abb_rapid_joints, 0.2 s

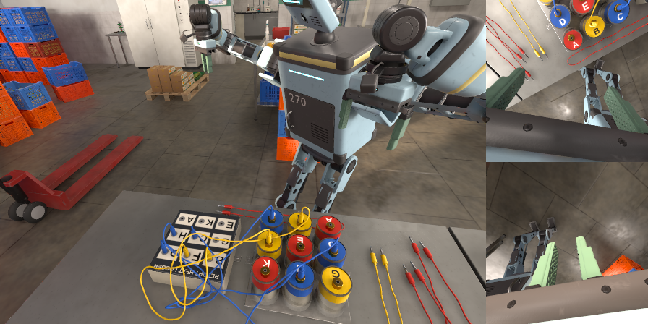R joints 138 75 -90 115 115 -115 46, 329 -387 438, 0 1 -100, 0 -100 -1, 26. L joints 140 74 -91 116 -64 114 -132, 328 376 439, 1 -1 -100, 0 -100 1, 110. Torso joints 492. Base. Camera 820 614 710, -44 -68 -58, -82 57 -4
T_ROB_R: MoveAbsJ [138.2,74.7,-89.5,115.2,114.7,-115.5,46.5], vmax, fine, tool0;
T_ROB_R: g_MoveTo 26.4;
T_ROB_L: MoveAbsJ [139.9,73.7,-91.2,116.3,-64.4,114.4,-131.8], vmax, fine, tool0;
T_ROB_L: g_MoveTo 110.0;
Set_torso [492.1];
Set_base [0.0,0.0,0.0];

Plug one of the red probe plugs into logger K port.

T_ROB_R: MoveAbsJ [138.2,74.8,-89.5,115.2,114.7,-115.4,46.4], vmax, fine, tool0;
T_ROB_L: MoveAbsJ [138.8,72.8,-91.0,115.8,-63.5,112.0,-130.6], vmax, fine, tool0;
Set_base [0.0,-0.2,0.0];
